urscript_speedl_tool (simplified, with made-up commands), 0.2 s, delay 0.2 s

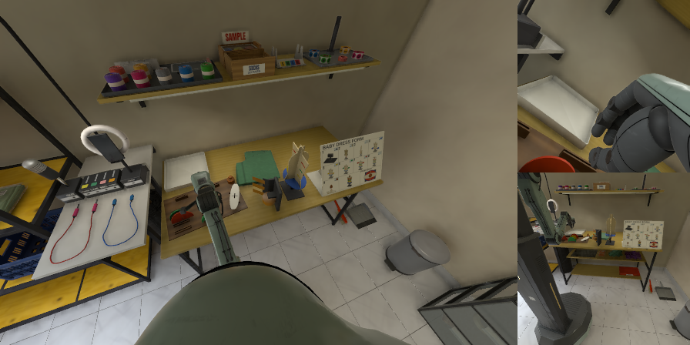R -283 682 516, -18 91 38, -37 -42 83, 14, tips 20 40 148, 30 72 150, 8 73 150, -14 48 80. Base. Head -11 48. Camera 1673, 0 74 67, 100 0 0

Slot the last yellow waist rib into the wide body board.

speedl(in_tool([0.001, -0.019, 0.042, 0.00, 0.00, 0.00]), a=5)
rq_move(225)
set_thumb([0.000, 0.000, 0.000])
set_index([0.000, 0.000, 0.000])
set_middle([0.000, 0.000, 0.000])
set_ring([0.000, 0.000, 0.000])
set_base([0.000, 0.000, 0.00])
set_head([0.00, 0.00])
